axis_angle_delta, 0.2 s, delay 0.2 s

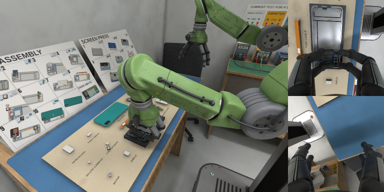R 418 -199 982, 0 2 -100, 93 -37 0, 126, tips 18 -74 147, 18 74 147, -18 74 147, -18 -74 147. L 441 282 852, 0 -21 -98, -100 -2 0, 7, tips 18 12 130, 18 -11 129, -18 -11 130, -18 12 130. Base. Camera 265 616 1239, 42 -74 -53, -87 -49 0

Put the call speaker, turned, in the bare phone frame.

right position: 0.0 0.0 0.0
left position: 0.0 0.0 0.1; gripper: 1.4; thumb: 0.0 0.4 0.0; index: 0.0 -0.5 0.1; middle: 0.0 -0.4 0.0; ring: 0.0 0.2 0.0
base: 0.0 0.0 0.0
